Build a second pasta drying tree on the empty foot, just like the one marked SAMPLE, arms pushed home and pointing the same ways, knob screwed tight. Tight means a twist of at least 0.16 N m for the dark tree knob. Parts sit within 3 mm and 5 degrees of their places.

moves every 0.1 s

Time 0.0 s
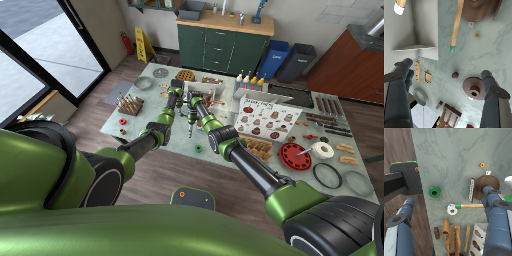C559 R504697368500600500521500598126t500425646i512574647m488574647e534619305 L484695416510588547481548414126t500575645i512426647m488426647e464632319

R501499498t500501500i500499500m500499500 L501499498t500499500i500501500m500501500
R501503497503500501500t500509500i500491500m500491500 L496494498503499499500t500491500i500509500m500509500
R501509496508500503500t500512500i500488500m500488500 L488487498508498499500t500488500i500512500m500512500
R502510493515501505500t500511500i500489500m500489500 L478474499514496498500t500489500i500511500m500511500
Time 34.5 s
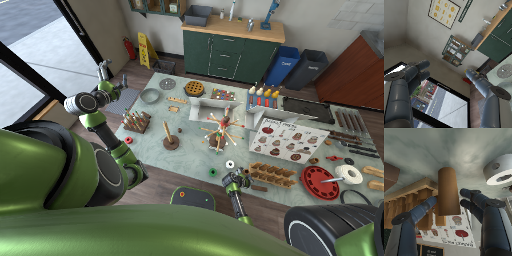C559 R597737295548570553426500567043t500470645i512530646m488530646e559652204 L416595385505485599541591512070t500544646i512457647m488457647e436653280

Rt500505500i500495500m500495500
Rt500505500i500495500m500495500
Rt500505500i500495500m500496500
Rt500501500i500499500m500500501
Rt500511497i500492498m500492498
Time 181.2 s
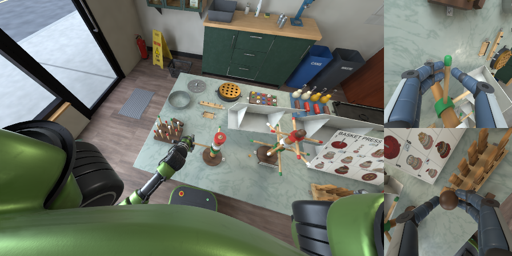C559 R698672253529584546539533414028t500477645i512522646m488523646e605644227 L503684332528586543527450583014t500515645i512484647m488486646e423649231

L494479490499498499500t500509500i500492500m500491500
L491474490496495496500t500508500
L487476496488487488500t500506500m500494500
L483481506479479480500
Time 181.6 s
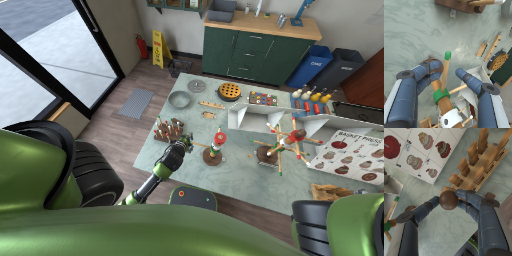C559 R698672253529584546539533414028t500477645i512522646m488523646e605644227 L500677329532587539516455588030t500523645i512477647m488478646e422648229

L482487514473474475500
L481491518471472472500
L480494520471472472500
L479495521471471471500
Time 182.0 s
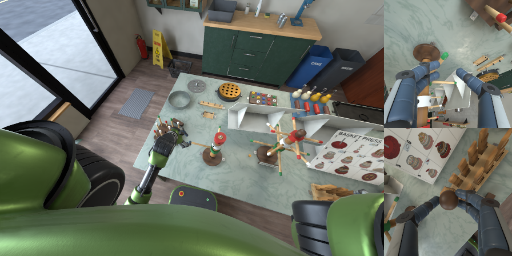C559 R698672253529584546539533414028t500477645i512522646m488523646e604644227 L494674335550584522476489596031t500524645i512476647m488477646e434651229

L477496521471472471500
L476498522471472471500
L475499522471473471500
L475499523471473471500
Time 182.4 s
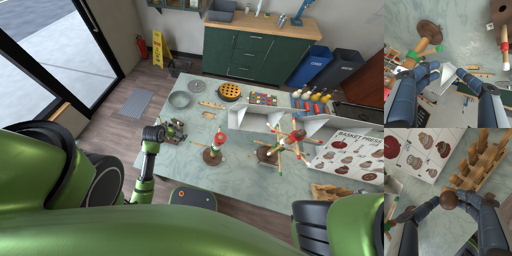C559 R698672253529584546539533414028t500477645i512522646m488523646e605644227 L488673342570569515450533580031t500524645i512476647m488477646e446654237

L474499523471474470500
L474499523470474470500
L473499522470475470500
L473499522469475470500
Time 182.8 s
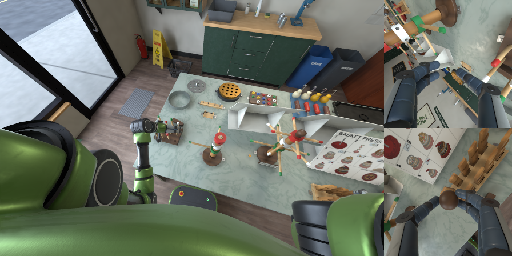C559 R698672253529584546539533414028t500477645i512522646m488523646e605644227 L480672350586547518450574545031t500524645i512476647m488477646e450656248

L472499522469476470500
L473499522469476469500
L473499522470477469500
L473499521470477469500
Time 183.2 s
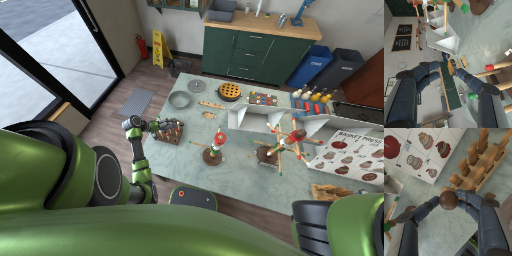C559 R698672253529584546539533414028t500477645i512522646m488523646e605644227 L471671358592523531475597502031t500524645i512476647m488477646e449657259

L472499521469478469500
L472500521468478469500
L472500521468479468500
L472501521468479468500
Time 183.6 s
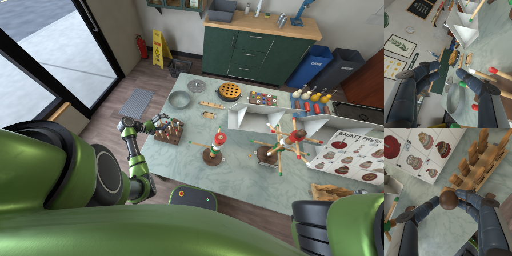C559 R698672253529584546539533414028t500477645i512522646m488523646e605644227 L463671366587505549515592464031t500524645i512476647m488477646e446657266

L472501520468479468500
L473501520468479468500
L473501520468480468500
L473502520468481468500
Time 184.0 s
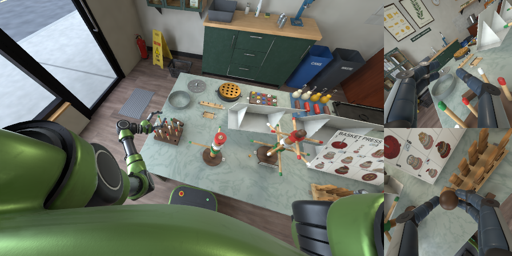C559 R698672253529584546539533414028t500477645i512522646m488523646e605644227 L454671374573498569556560443031t500524645i512476647m488477646e444656270

L474504519469481468500
L475506519470482468500
L478511516473484470500
L481516514477487474500
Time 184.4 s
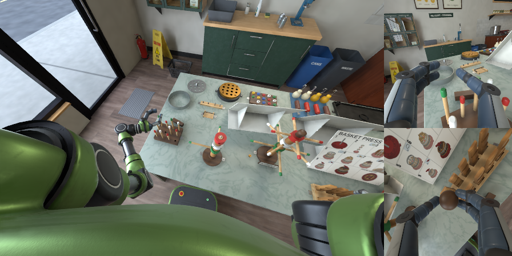C559 R698672253529584546539533414028t500477645i512522646m488523646e605644227 L446674381557501582581515443031t500524645i512476647m488477646e442656272

L487522508485491483500
L493525504
L497527500
L499527499
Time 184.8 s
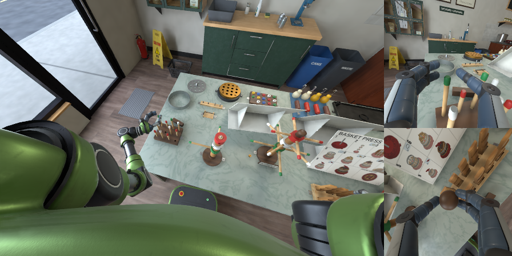C559 R698672253529584546539533414028t500477645i512522646m488523646e605644227 L443682383552503585585500447031t500524645i512476647m488477646e441655273

L499525499
L499522499
L499515499
hold
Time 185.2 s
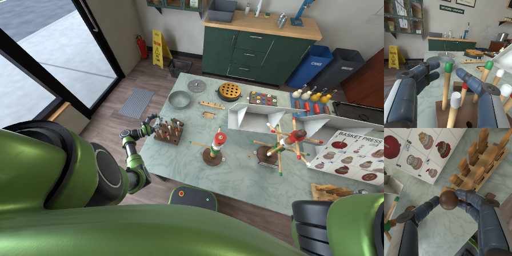C559 R698672253529584546539533414028t500477645i512522646m488523646e605644227 L443689383552503585585500447031t500524645i512476647m488477646e439655276

hold
hold
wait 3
Lt500496501i500506500m500504501
Lt500496501
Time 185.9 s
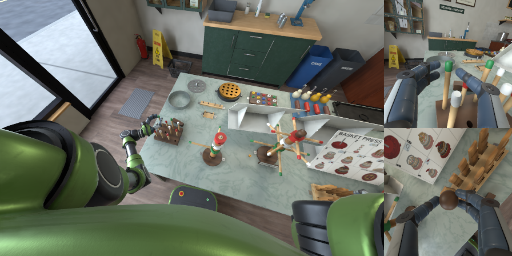C559 R698672253529584546539533414028t500477645i512522646m488523646e605644227 L443689383552503585585501448027t500522646i512479647m488478647e439655276

Lt500495500m500504500
Lt500494500i500506500m500506500
Lt500494500i500506500m500506500
Lt500494500i500506500m500505500
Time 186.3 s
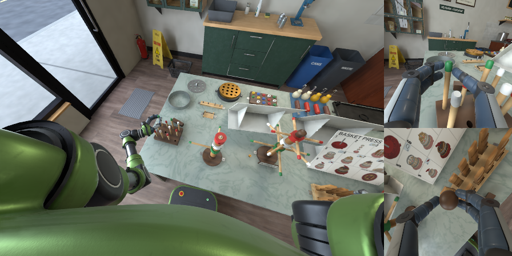C559 R698672253529584546539533414028t500477645i512522646m488523646e605644227 L443689383552503585585501448014t500516646i512486647m488484647e439655276

Lt500494500i500506500m500506500
Lt500499500i500501500m500506500
Li500501499m500506500
Lt500495498i500505498m500502499
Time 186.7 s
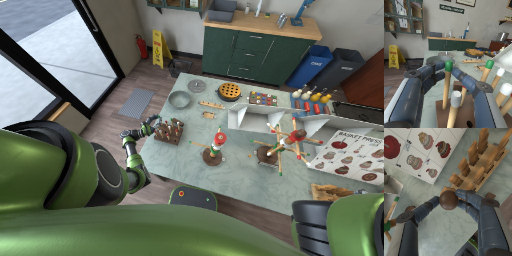C559 R698672253529584546539533414028t500477645i512522646m488523646e605644227 L443689383552503585585501448011t500515647i512487647m488489648e439655276

Lt500490497i500507498m500503498
Lt500487495i500509497m500505497
Lm500507497
Li500510496
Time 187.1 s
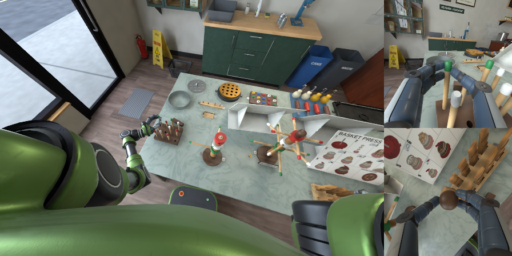C559 R698672253529584546539533414028t500477645i512522646m488523646e605644227 L443689383552503585585501448008t500512646i512487647m488488647e439655276

Lm500508497
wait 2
L499490499
L499480499
L499468499
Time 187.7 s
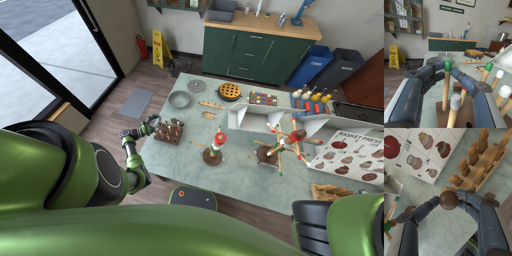C559 R698672253529584546539533414028t500477645i512522646m488523646e605644226 L443687383552503585585501448008t500512646i512487647m488488647e440655275

L499459499501500501500
L502450499504500506500
L506443498508500511500
L516443491510501515500
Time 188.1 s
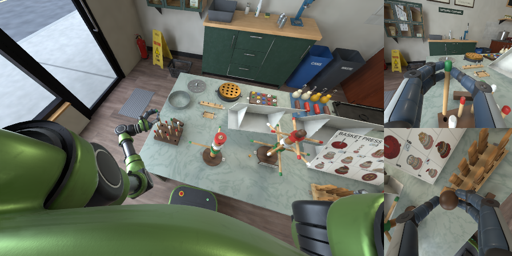C559 R698672253529584546539533414028t500477645i512522646m488523646e605644227 L444672383552504585585507448008t500512646i512487647m488488647e443656271

L527447482509503516500
L537455470506505514500
L541462460502507512500
L541472449498507510500
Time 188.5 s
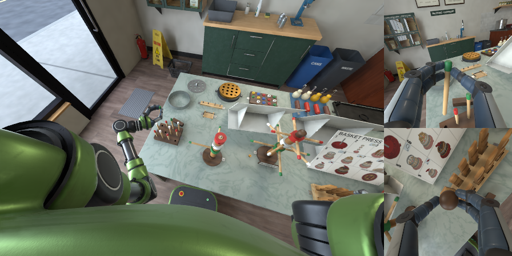C559 R698672253529584546539533414028t500477645i512522646m488523646e605644227 L455655374555506583580526445008t500512646i512487647m488488647e448657261

L537482442495506511500
L531497439490505511500
L525511442487504511500
L518530450484503510500
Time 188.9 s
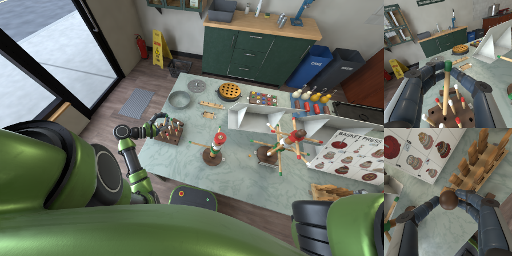C559 R698672253529584546539533414028t500477645i512522646m488523646e605644227 L466653355558522579573530438008t500512646i512487647m488488647e455656246

L513544460482501509500
L508555472483500506500
L506559481486499504500
L504554488490500502500
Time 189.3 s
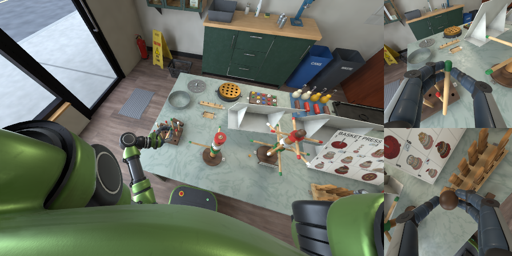C559 R698672253529584546539533414028t500477645i512522646m488523646e605644227 L470670344555541573570524433008t500512646i512487647m488488647e459654236

L503544492493500501500
L501527496
L500514498
L499504499499500500500
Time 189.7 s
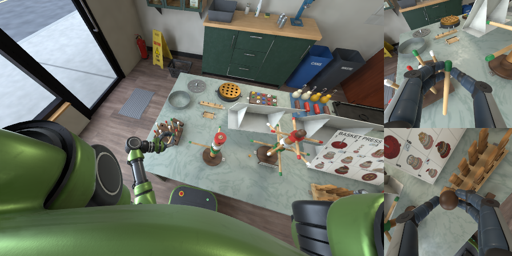C559 R698672253529584546539533414028t500477645i512522646m488523646e605644227 L471681342555546570570521432008t500512646i512487647m488488647e459653235

hold
hold
hold
B497498500
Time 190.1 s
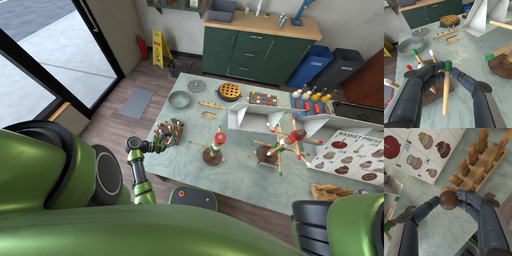C559 R698672253529584546539533414028t500477645i512522646m488523646e605644227 L471682342555546570570520431008t500512646i512487647m488488647e459653235

B488491500
B476482500
B464473501
B457467501
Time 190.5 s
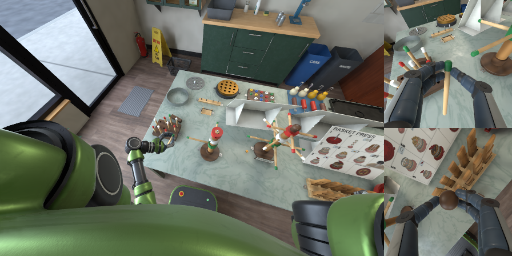C560 R699671251530584545539533414028t500477645i512522646m488523646e605644227 L471682340555546569570520431008t500512646i512487647m488488647e459653235

B453464500
B455466500
B461471500
B471479501
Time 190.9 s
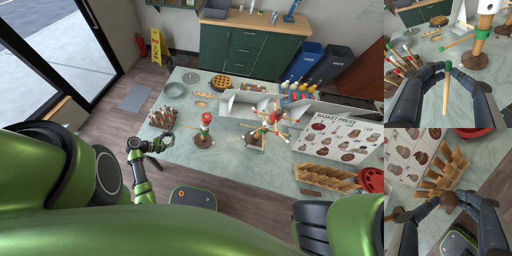C559 R698672254529584546539534414028t500477645i512522646m488523646e603644231 L470681343555546570570521432008t500512646i512487647m488488647e457653239

B484488500
L497503505499500500500
L498502504
hold
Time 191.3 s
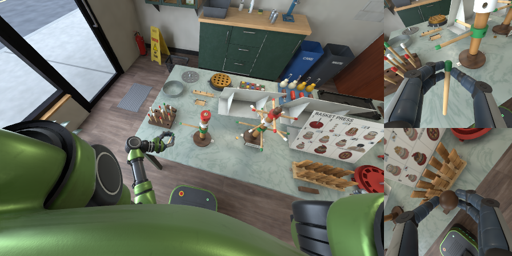C559 R698672253529584546539533414028t500477645i512522646m488523646e604644227 L471682342555546570570520431008t500512646i512487647m488488647e459653235

hold
hold
hold
Lt500491496m500508496
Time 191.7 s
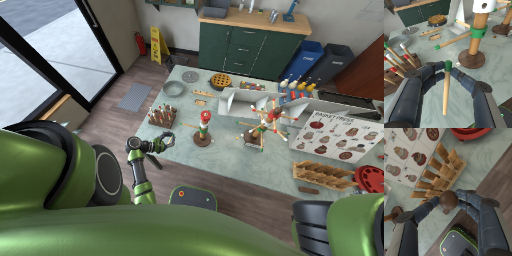C559 R698672253529584546539533414028t500477645i512522646m488523646e605644227 L471682342555547570570521431008t500512646i512487647m488488647e458653235

hold
hold
hold
hold
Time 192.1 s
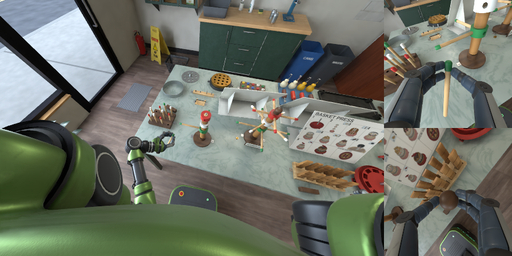C559 R698672253529584546539533414028t500477645i512522646m488523646e605644227 L471682342555547570570520431008t500513646i512487647m488489646e459653234

hold
L505490507503502503500
L511480516505505507500
L520467527509508511500
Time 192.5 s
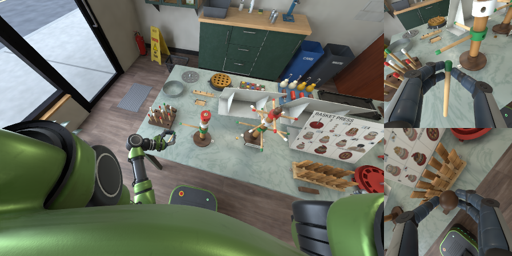C559 R698672253529584546539533414028t500477645i512522646m488523646e605644227 L473678345555547569567526430008t500513646i512487647m488489646e457654236

L526458534511510514500
L533450539514510516500
L537446541516509516500
L541444541517507515500
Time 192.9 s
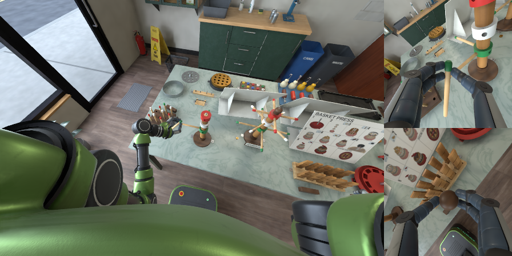C559 R698672253529584546539533414028t500477645i512522646m488523646e605644227 L485662358554545571552548430008t500513646i512487647m488489646e451656247

L544444540517506513500
L548445537516504511500
L550447534515502510500
L553451530513501508500
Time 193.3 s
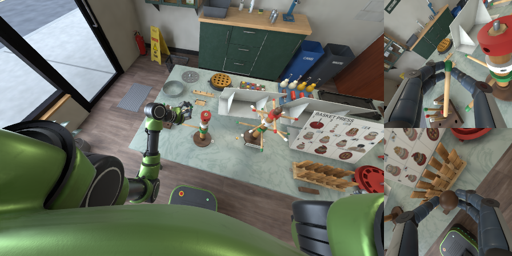C559 R698672253529584546539533414028t500477645i512522646m488523646e605644227 L501644370551539576541567438008t500513646i512487647m488489646e451657265

L554456526512500507500
L555465520510500506500
L554475513508500506500
L553487505505501506500
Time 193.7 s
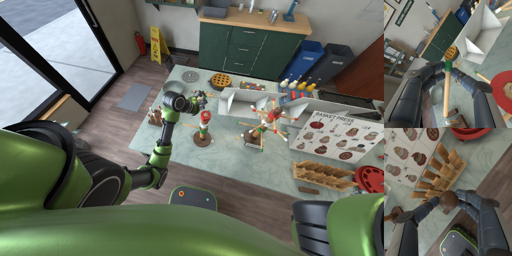C559 R698672253529584546539533414028t500477645i512522646m488523646e604644226 L520632377548534581536576446008t500513646i512487647m488489646e458654279

Rt500520493m500483494 L552499498503501506500
L553511490501502507500
L554522484500502509500
L555533478499503511500
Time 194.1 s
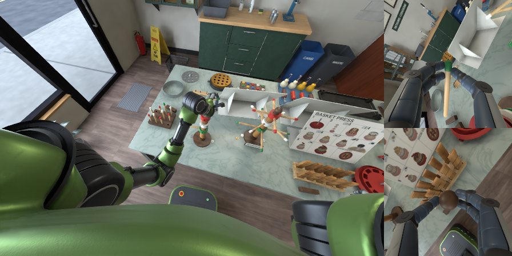C559 R698672253529584546539533414028t500477645i512522646m488522646e604644227 L539637374546537580528580447008t500513646i512487647m488489646e466652282

L555541473499503513500
L552548468499503515500
L549552465499503516500
L544556463500503517500
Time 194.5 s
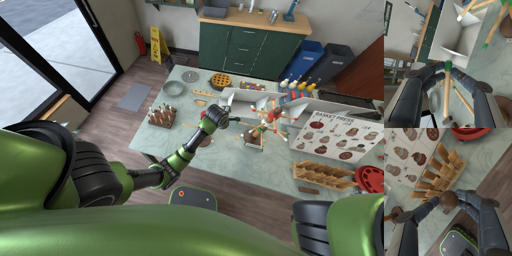C559 R698672253529584546539533414028t500477645i512522646m488522646e604644227 L556653364542546579512583445008t500513646i512487647m488489646e472652279

L540558461501502518500
L534560459503500519500
L528560457504499520500
L520555459505498519500
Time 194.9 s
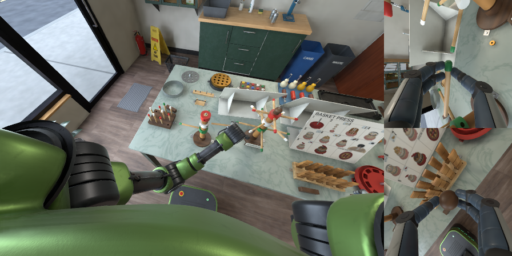C559 R698672253529584546539533414028t500477645i512522646m488522646e604644227 L568674350531551580493586449008t500513646i512487647m488489646e477651275

L511546464505498516500
L499533475505498512500
L489522485504498508500
L483512495
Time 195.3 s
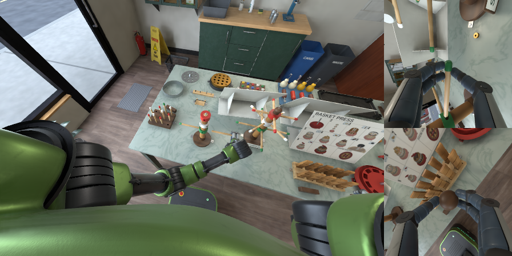C559 R698672253529584546539533414028t500477645i512522646m488522646e604644227 L567685343521550584482587453008t500513646i512487647m488489646e479651271

L482505499
L488501501
hold
L497499500
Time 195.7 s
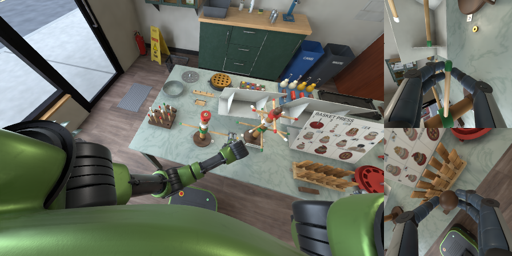C559 R698672253529584546539533414028t500477645i512522646m488522646e604644227 L564686343521550584481587454008t500513646i512487647m488489646e477652270

hold
hold
hold
L498499499500502499500
L498499499499504498500
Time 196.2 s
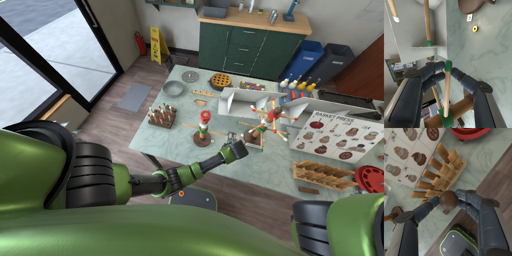C559 R698672253529584546539533414028t500477645i512522646m488522646e604644227 L564686343521550584481587454008t500513646i512487647m488489646e476652270

L497499499499506498500
L497498499500506498500
L494499500500505498500i500511496m500506498
L493499500
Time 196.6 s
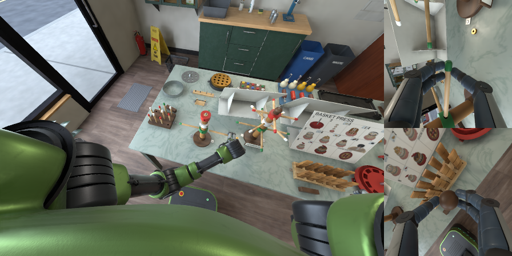C559 R698672253529584546539533414028t500477645i512522646m488522646e604644227 L563686343528550582480587454008t500513646i512487647m488489646e473653270

L493499501
L496499501500500500500
L498499500
hold
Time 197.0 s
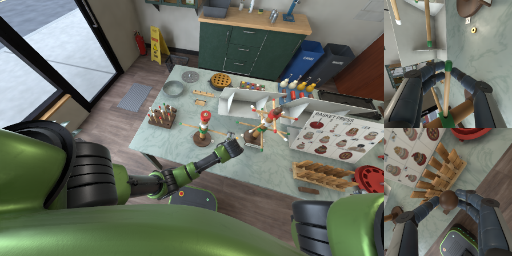C559 R698672253529584546539533414028t500477645i512522646m488522646e604644227 L562686343529550582480587454008t500513646i512487647m488489646e472654269

hold
hold
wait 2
L501499499500498500500
L503499499500497500500
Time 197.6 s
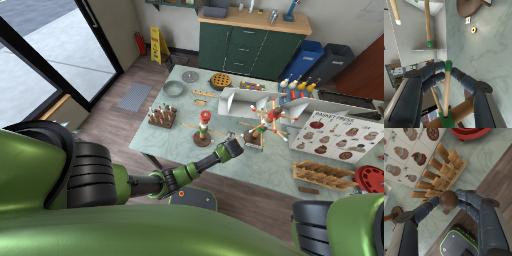C559 R698672253529584546539533414028t500477645i512522646m488522646e604644227 L562686343528550582481587454008t500513646i512487647m488489646e472653269

L501499500
L498500501
L496500500
hold
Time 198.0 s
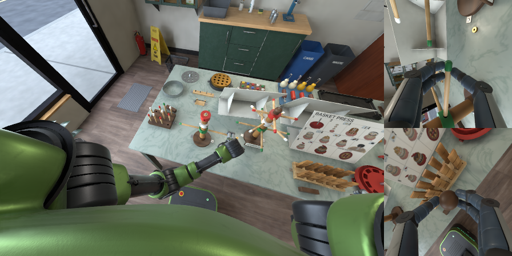C559 R698672253529584546539533414028t500477645i512522646m488522646e604644227 L562686344526550582481587453008t500513646i512487647m488489646e473653270

hold
hold
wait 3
L498499500
L497499500
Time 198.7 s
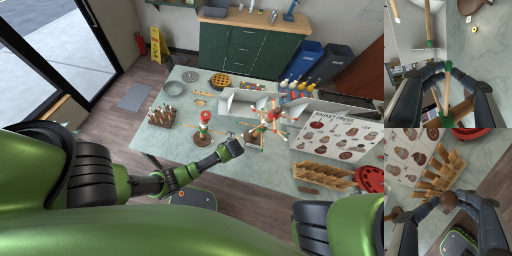C559 R698672253529584546539533414028t500477645i512522646m488522646e604644227 L562686344526550582481587453008t500513646i512487647m488489646e473653270

L496499500
L496499500
L496499500
L495499501
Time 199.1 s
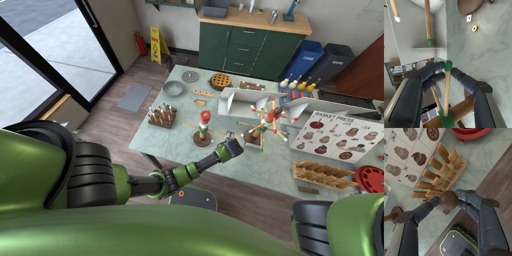C559 R698672253529584546539533414028t500477645i512522646m488522646e604644227 L561686344526550582481587453008t500513646i512487647m488489646e472653270

L495499501
hold
hold
hold
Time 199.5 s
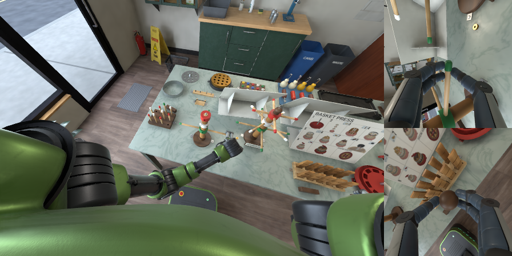C559 R698672253529584546539533414028t500477645i512522646m488522646e604644227 L560686344526550582481587453008t500513646i512487647m488489646e471654269

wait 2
L496499500
L494499500500499500500
L493499501
L493500501
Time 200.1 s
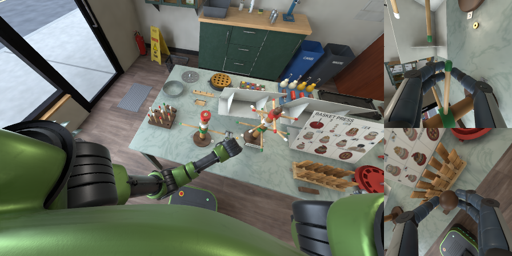C559 R698672253529584546539533414028t500477645i512522646m488522646e604644227 L559686345526550583482586453008t500513646i512487647m488489646e471654269

L492500502
L492500501
L494501501501500501500
L497503500501500503500
